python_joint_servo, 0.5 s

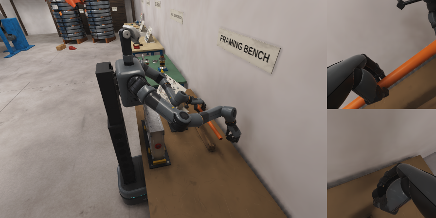R joints 39 58 -49 80 53 -72 89, 633 -390 149, -10 34 -93, 49 -80 -35, 24, tips 18 26 123, 25 66 125, 6 66 124, -14 43 56. L joints 51 18 -81 96 -6 -82 93, 543 -120 211, 36 -2 -93, -93 7 -36, 18, tips 16 -28 123, 25 -62 125, 6 -63 124, -14 -62 121. Torso joints 739. Base. Camera -11 -1075 984, 21 79 -57, 96 -27 -3
right.servo_j([0.680, 1.019, -0.849, 1.392, 0.928, -1.264, 1.560])
right.gripper.move(0.024)
right.move_thumb(0.018, 0.026, 0.123)
right.move_index(0.025, 0.066, 0.125)
right.move_middle(0.006, 0.066, 0.124)
right.move_ring(-0.014, 0.043, 0.056)
left.servo_j([0.892, 0.316, -1.414, 1.684, -0.113, -1.432, 1.621])
left.gripper.move(0.018)
left.move_thumb(0.016, -0.028, 0.123)
left.move_index(0.025, -0.062, 0.125)
left.move_middle(0.006, -0.063, 0.124)
left.move_ring(-0.014, -0.062, 0.121)
torso.move(0.739)
base.move(0.000, 0.000, 0.000)

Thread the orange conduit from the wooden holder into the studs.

right.servo_j([0.491, 1.209, -0.586, 1.476, 1.357, -1.169, 1.353])
right.gripper.move(0.009)
right.move_thumb(0.023, 0.066, 0.104)
right.move_index(0.023, 0.044, 0.116)
right.move_middle(0.006, 0.046, 0.114)
left.servo_j([0.936, 0.481, -1.209, 2.026, 0.087, -1.624, 1.437])
left.gripper.move(0.003)
left.move_thumb(0.022, -0.068, 0.104)
left.move_index(0.023, -0.037, 0.114)
left.move_middle(0.006, -0.050, 0.118)
left.move_ring(-0.013, -0.056, 0.119)
